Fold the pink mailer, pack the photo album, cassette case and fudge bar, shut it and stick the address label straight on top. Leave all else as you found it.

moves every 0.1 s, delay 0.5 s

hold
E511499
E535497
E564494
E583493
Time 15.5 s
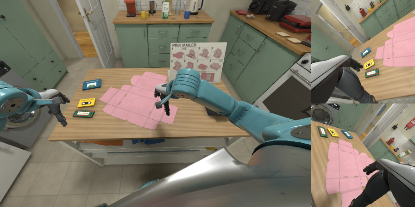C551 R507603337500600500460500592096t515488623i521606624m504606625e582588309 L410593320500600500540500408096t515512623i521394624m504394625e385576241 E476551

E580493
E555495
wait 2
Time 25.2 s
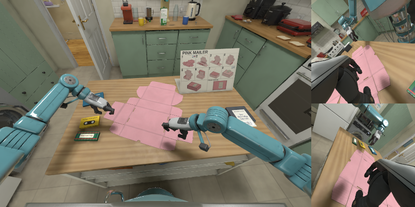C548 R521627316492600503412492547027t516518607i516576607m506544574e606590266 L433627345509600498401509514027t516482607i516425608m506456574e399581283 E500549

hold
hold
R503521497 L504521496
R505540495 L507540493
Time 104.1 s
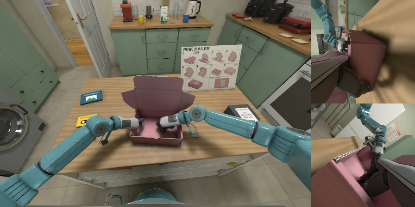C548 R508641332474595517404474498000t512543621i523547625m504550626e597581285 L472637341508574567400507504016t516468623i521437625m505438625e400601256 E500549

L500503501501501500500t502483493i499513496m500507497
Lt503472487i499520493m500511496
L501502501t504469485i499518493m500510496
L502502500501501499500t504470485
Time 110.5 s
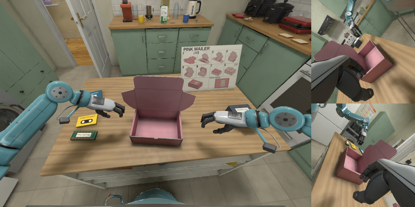C548 R558610315478597512415475547039t515520624i521573626m504573625e633548247 L451610332509598519401511489043t515482624i521424625m504424625e387584266 E500549

R500491500 L477496523499481500500t501505500i500495500m500496500
R500491500 L477496522499481500500t501502500i500498500m500498500
R500491500 L478496522499481499500t500505500i500495500m500495500
R500491500 L478496523499481500500t500502500i500498500m500498500
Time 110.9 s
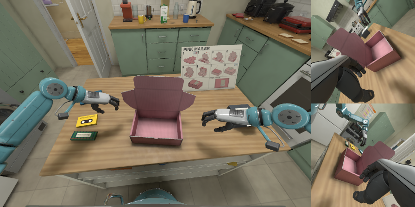C548 R558607315478597512415474547039t515520624i521573626m504573625e634547247 L444609339505598518406510469050t515485624i521421625m504420625e386583266 E500549

R500491500 L477496523499481500500t500505500i500495500m500495500
R500491500 L477496523499481500500t500502500i500499500m500499500
R500491500 L477495522499481500500t500506500i500495500m500494500
R500491501 L477495522499481500500t500501500i500499500m500499500
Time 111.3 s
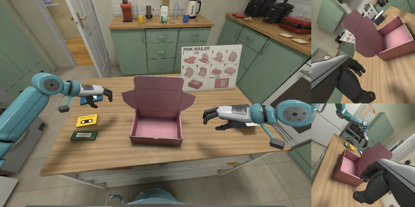C548 R558603315478597512415475547039t515520624i521573626m504573625e634546246 L433607350500599516420509441059t515490624i521416625m504416625e386581267 E500549

R500492500 L477496523499481500500t500506500i500494500m500494500
R500492500 L478496523499481500500t500501500i500498500m500499500
R500491500 L478496523499481500500t500506500i500494500m500494500
R500490500 L477496523499481500500t500502500i500499500m500498500
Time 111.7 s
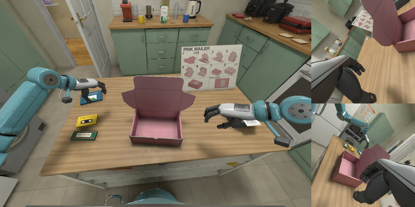C548 R558599315478597512415475547039t515520624i521573626m504573625e634545245 L423605360496599514439509421067t515494624i521412625m504412625e387580271 E500549

R500491500 L477496523499481500500t500506500i500494500m500494500
R500491500 L477496523499481500500t500502500i500498500m500498500
R500491500 L477495523499481500500t500506500i500494500m500494500
R500491500 L477495523499481501500t500502500i499499500m500498500
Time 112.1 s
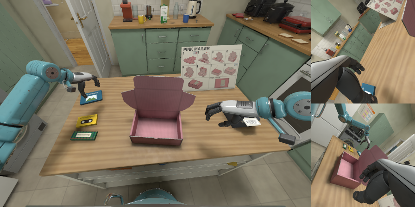C548 R558595315478597512415475547039t515520624i521573626m504573625e634544245 L413603369494599510464507407076t515499624i522407625m504408625e390578276 E500549

R499491500 L478496523499482501500t500505499i499495499m500494500
R499491500 L477496523499482500500t500502500i500498500m500498500
R500491500 L476496524499481500500t500505499i500495499m500494500
R500492500 L478496522499482500500
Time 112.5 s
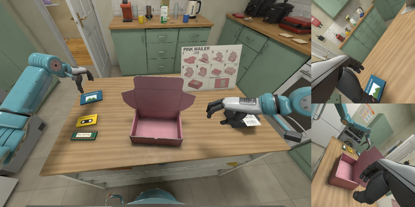C548 R558591315478597512415475547039t515520624i521573626m504573625e634543244 L403602379492600506491505401087t515504624i522402625m504403625e394575284 E500549

R500495501 L487497513499489501500
L495498505500496501500
hold
hold
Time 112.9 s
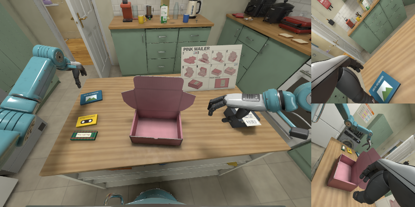C548 R558588315478597512415475547039t515520624i521573626m504573625e634542244 L395600387491600501514503401095t515508624i521398625m504398625e401568293 E500549

hold
Lt501501500i500498499
Lt501507498i500491496m500496498
Lt500515492i500484491m500487492
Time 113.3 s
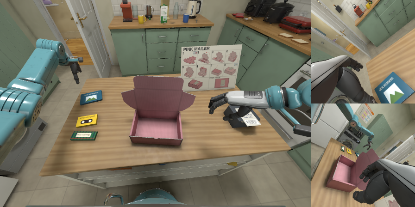C548 R558585315478597512415475547039t515520624i521573626m504573625e634542244 L387599394492600498534501406096t515512623i521395624m504394625e408558301 E500549

Lt502519487i500478485m500484489
Lt499516487i500481485m500485488
Lt498510491m500489491
Lt496504496m501492494
Lt500502498
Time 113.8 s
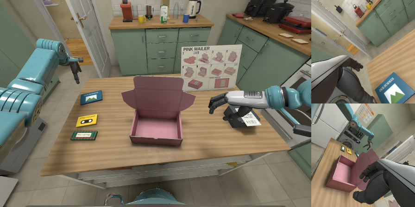C548 R558585315478597512415475547039t515520624i521573626m504573625e634542244 L387599394491600498534501406096t515514622i521394624m504393625e408558301 E500549

Lm500498498
R500502500 L500502500
R500507500e500506500 L500508500e501511501
R500515500e500514501 L501517500e500523502
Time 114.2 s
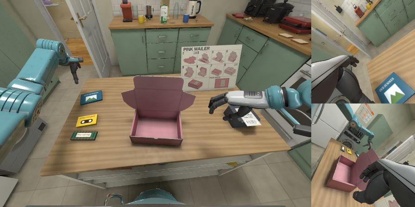C548 R558585315478597512415475547039t515520624i521573626m504573625e634542244 L387599394491600498534501406096t515534608i521372609m504374612e408558301 E500549

R500523501499500500500e501519501 L501525501e499531502
R500527501e501521502 L499528501e499532502
R500523501e501518501 L499523500e498529502
R501519500e501515500 L500519500e498526502
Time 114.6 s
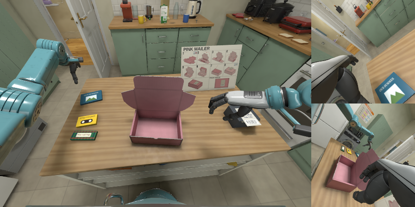C548 R558585315478597512415475547039t515520624i521573626m504573625e634542244 L387599394491600498534501406096t514536607i521370607m504370608e408558301 E500549

R500517500e501514500 L500518500e498525502
R500517500e501514501 L500517500499500500500e497525502
R500519500e501515501 L500519500e497528502
R500520500e501515501 L500521500e497531502
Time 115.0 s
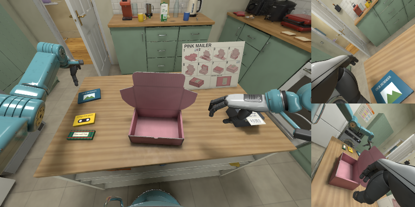C548 R558587313478597512415475547039t515520624i521573626m504573625e635543243 L388601392491600498534501406096t515536607i521370607m504370608e408564299 E500549

R500521500e501515501 L500522500e497531502
R500521500e500514501 L500520500e497531502
R500520500e500512501 L500519500e498531502
R500516499e500509500 L500514500e498530503
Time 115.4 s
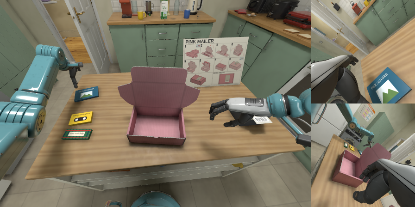C548 R558587310478597511415475547039t515520624i521573626m504573625e635541240 L387602389491600498534501406096t515536607i521370607m504370608e407566296 E500549

R500508499e500504499 L500506499501500500500e499521502
R500502499501500500500
hold
L500501500
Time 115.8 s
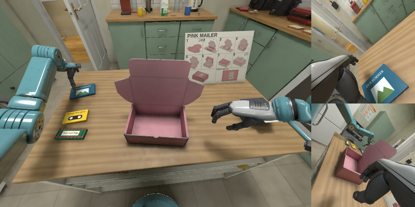C548 R558587306478597512415475547039t515520624i521573626m504573625e635539237 L388601385491600497534501406096t515536607i521370607m504370608e406571293 E500549

hold
hold
R500500500 L500506500t501497502i500504503m500503503
L501513500i500503502m500501501
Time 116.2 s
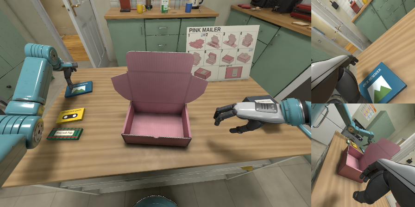C549 R558584302478597512415475547039t515520624i521573626m504573625e635533233 L388598381491600499534502406096t515536607i521370607m504370608e405572290 E500549

L501517500t500491507i500508505m500504502
L501517499t500497504i500504504m500504504
L500518499t500498502i500503503m500504504
L500519500t500499501i500503503m500504504
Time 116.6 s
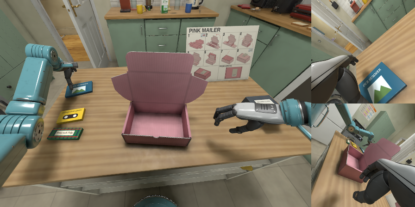C548 R558584302478597512415475547039t515520624i521573626m504573625e635533233 L387598382492600498534501406096t515536607i521370607m504370608e405572291 E500549

L500521500i500505504m500505504
L501520500t500495504i500505504m500505504
L500512500500499500500t500492505i500505504m500505504
L500504500t500495503i500506504m500505504
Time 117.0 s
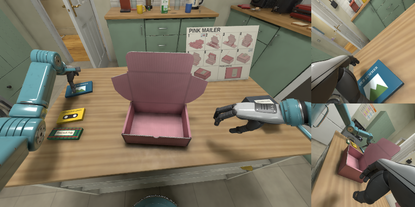C548 R558584302478597512415475547039t515520624i521573626m504573625e635533233 L388604381492600498534501406096t515530612i521377612m504374611e406574290 E500549

L500499500t500492504i500507504m500505503
L500498500t500493504i501507504m500507504
Lt500493504i501506503
L500498500t500493504i500505503m500507504
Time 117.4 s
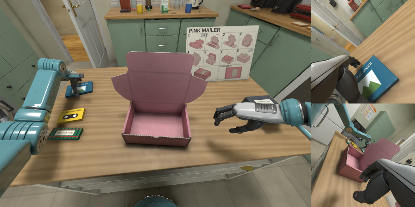C548 R558584302478597512415475547039t515520624i521573626m504573625e635533233 L388611381492600498534501406096t515529613i521380615m504379616e407577288 E500549

Lt500494503i500505503
L500499500t500494502i500507502m500507502
Lt500494502i500501500
L500499500t501500500i500498499m500507500
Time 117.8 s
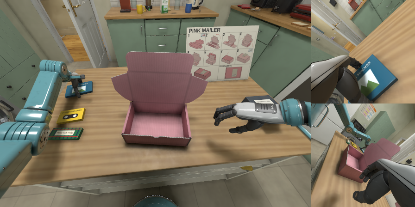C548 R558584302478597512415475547039t515520624i521573626m504573625e635533233 L388613381492600498535501406096t515519619i521389621m504386621e407577288 E500549

Lt500501499m500506500
L500499500t500497501i499500500m500502501
Lt499481504i499509503m500505501
Lt500467505i499519504m500509501
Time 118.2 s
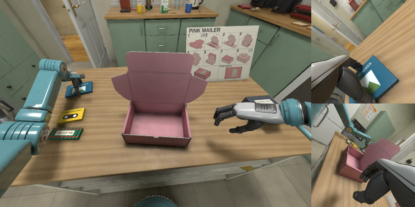C548 R558584303478597512415475547039t515520624i521573626m504573625e635533233 L388612381492600498535501406096t515512623i521395624m504393625e407577289 E500549

Lt501463503i500521504m500514501
hold
Lt501461502i500525504m500519499
L500493498
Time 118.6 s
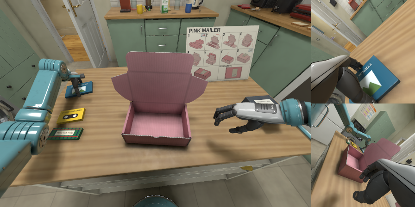C548 R558584302478597512415475547039t515520624i521573626m504573625e635533233 L388612381492600498535501406096t515513623i521393623m504398625e407577288 E500549

L502479495
L505470488
L509471477
L513480465
L517488455
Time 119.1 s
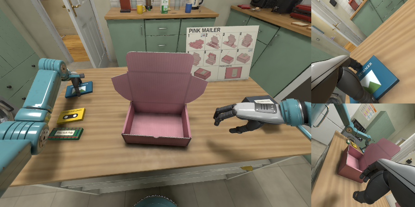C548 R558584303478597512415475547039t515520624i521573626m504573625e635533233 L388611381492600498535501406096t515508624i521397625m504397625e407577289 E500549

L519494450
L519497448
L515499459
L508500479
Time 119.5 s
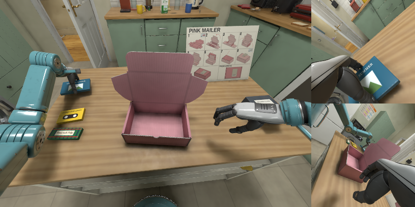C548 R558584302478597512415474547039t515520624i521573626m504573625e635533233 L390602376492600498535502406096t515508624i521398625m504398625e404578286 E500549

hold
hold
hold
R500499500 L500498500
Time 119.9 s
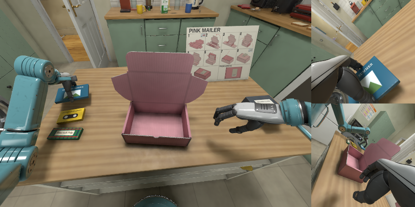C548 R558584302478597512415474547039t515520624i521573626m504573625e635533233 L397598356491600499535502406096t515508624i521398625m504398625e399588273 E500549

R500494500e500496499 L500493500e500493500
R500486499e500490498 L500485500t502460502i499523504m501518500e502486499
R500479498e500485497 L500477499e504479499
R500474499e500484497 L500473499e505476500
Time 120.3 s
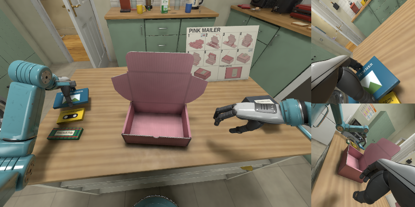C548 R558584302478597512415474547039t515520624i521573626m504573625e635533233 L399598351491600498535502406096t515508624i521398625m504398625e399590270 E500549

R500474500e500486498 L500474500e505476500
R500477500e500488498 L500477500e505477499
R500480501e500489499 L500480500e505478498
R500483501e500490500 L501483501e505479497
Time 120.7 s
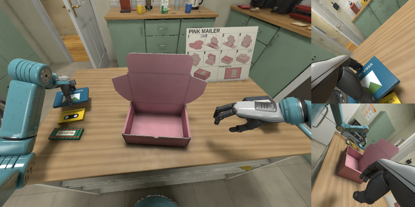C549 R558584303478597512415474547039t515520624i521573626m504573625e635532233 L399597351492600498535501406096t515508624i521397625m504398625e399589271 E500549

R500490501e499493500 L500490501e506484496
L500497500
L500501500
R500501500
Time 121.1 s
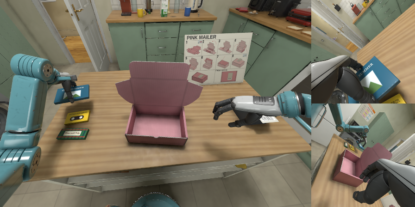C548 R558582307478597512415474547039t515520624i521573626m504573625e635536237 L399596356492600498535501406096t516508624i521397625m504398625e401589275 E500549

hold
hold
L507499494500508500500
L514500489500516500500
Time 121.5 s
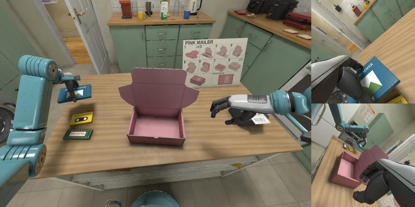C548 R558585311478597512415474547039t515520624i521573626m504573625e635541241 L399598359492600498535501406096t516508624i521397625m504398625e403590277 E500549

L518501485500520501500t500460502
L518501485500520500500
L517501486500519500500
L517500486500519500500
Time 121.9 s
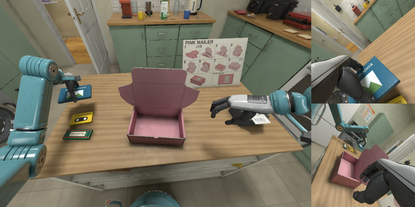C548 R558585311478597512415475547039t515520624i521573626m504573625e635541240 L399599359492600498535501406096t516508624i521397625m504398625e403590277 E500549

L518500486499519500500
L518501486499519500500
L517501486499519499500
L517501486500520499500
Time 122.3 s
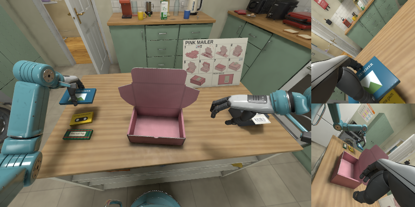C548 R558585311478597512415474547039t515520624i521573626m504573625e635541240 L406599354491600501510501401096t515508624i521397625m504398625e401592272 E500549

L517500486500520500500
L518501486500519500500
L518501486499519500500
L517501486499519499500
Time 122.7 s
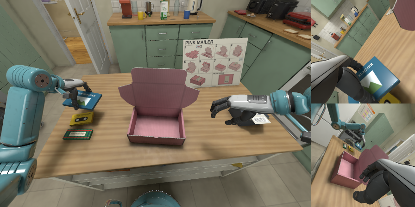C548 R558585311478597512415475547039t515520624i521573626m504573625e635541240 L413599349491600502486501401096t515508624i521397625m504398625e399593267 E500549

L517501486500519499500
L518501486500519500500
L519501486500520500500e502501501
L519500487499520500500e503501502
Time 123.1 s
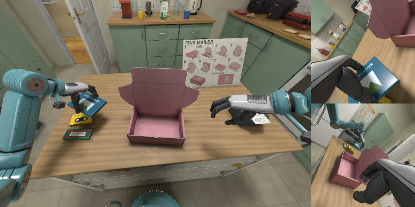C548 R558585311478597512415475547039t515520624i521573626m504573625e635541240 L421600342492600505455501411096t515508624i521397625m504398625e397594264 E500549

L520501487499519500500e503501503
L521501487500519500500
L524501488500519500500
L526500489500519499500
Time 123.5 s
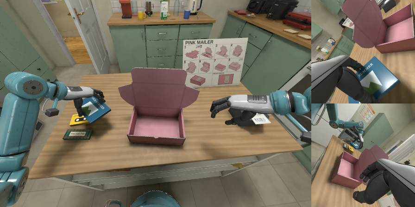C548 R558585311478597512415475547039t515520624i521573626m504573625e635541240 L428600336494600507432501427096t515508624i521397625m504398625e396594262 E500549

L529500490499520499500
L533501491499520500500e503494514
L538501493500519500500e507494517
L542501495500517500500
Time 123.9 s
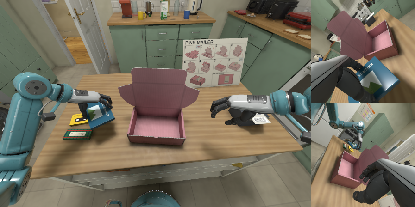C548 R558585311478597512415475547039t515520624i521573626m504573625e635541240 L436601331496600508416501446096t515508624i521397625m504398625e397594263 E500549

L546501497500515500500
L548501498500514500500
L548501499500511499500t499461502i499522504
L548501500500507499500
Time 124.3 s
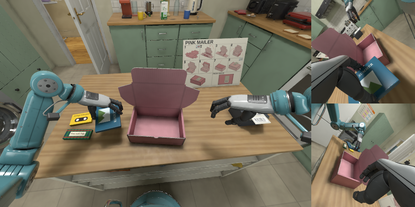C548 R558585311478597512415475547039t515520624i521573626m504573625e635541240 L449601326499600509403501476096t515508624i521397625m504398625e399593268 E500549

L548502501500504500500
L548503502
L549503502
L545502502500500499500e521491515
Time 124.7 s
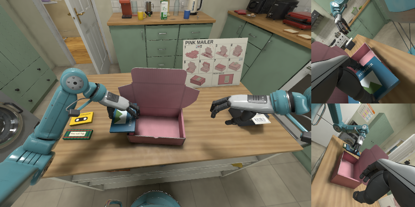C548 R558585311478597512415475547039t515520624i521573626m504573625e635541240 L468602325500600509400500499096t515508624i521397625m504398625e409593277 E500549

L528501501e507490512
L509500501
Lt502461502m501519500
hold
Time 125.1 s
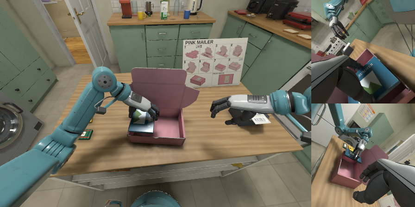C548 R558585311478597512415475547039t515520624i521573626m504573625e635541240 L489603325501600508400500507096t514508624i521397625m504398625e422593284 E500549

hold
L500515501
L500530501
L500537502
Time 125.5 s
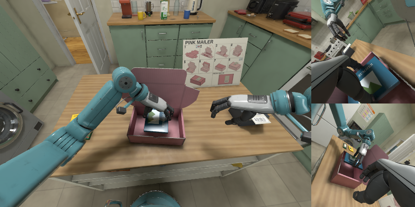C548 R558585311478597512415475547039t515520624i521573626m504573625e635541240 L501604325501600508400500507096t514508624i521397625m504398625e428590288 E500549

L499536502
L499533502
L499529501
L500523501
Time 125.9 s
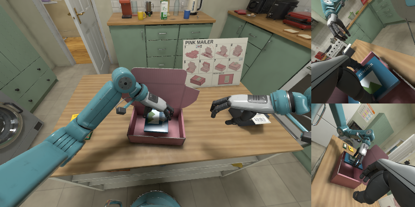C548 R558585311478597512415474547039t515520624i521573626m504573625e635541240 L501606326501600508400501507096t515508624i521397625m504398625e427591288 E500549

L500518501
L500509501
L500503500t501471503i499516503m500514500
Lt500490502i500505501m500505500
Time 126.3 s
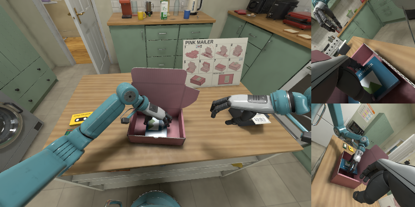C548 R558585311478597512415475547039t515520624i521573626m504573625e635541240 L501621326501600508400501507096t515508624i521397625m504398625e426595283 E500549

Lt500501500i500499500m500499500
Lm500499500
Lt500501500i500498500m500498500
Li500498499m500498500
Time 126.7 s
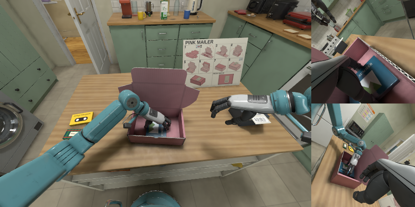C548 R558585311478597512415475547039t515520624i521573626m504573625e635541240 L501629327502600508400501507096t515508624i521397625m505398625e426597280 E500549

Lt500502499i500497498m500496499
Lt500506497i500491495m500495498
Li501489494
Lt500503498i501492495
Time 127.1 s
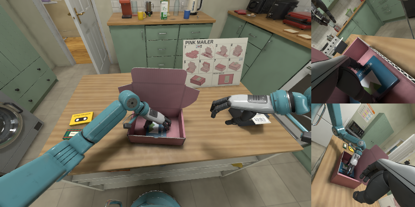C548 R558585311478597512415475547039t515520624i521573626m504573625e635541240 L501629327502600508400501507096t515511623i521395624m504396625e426597280 E500549

Lt500501499i500496497m500498499
Lt500503498i500498498m500496498
Lt501504498i500498498m500496498
Lt500503499i500497498
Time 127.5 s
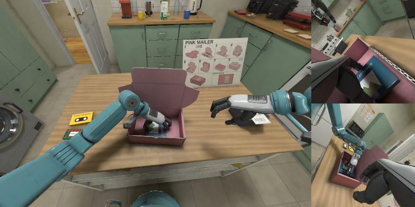C548 R558585311478597512415475547039t515520624i521573626m504573625e635541240 L501629327502600508400501507096t515515622i521392623m504391624e426597280 E500549

Li500496497
Li500496497
Li500496497
Li500496497
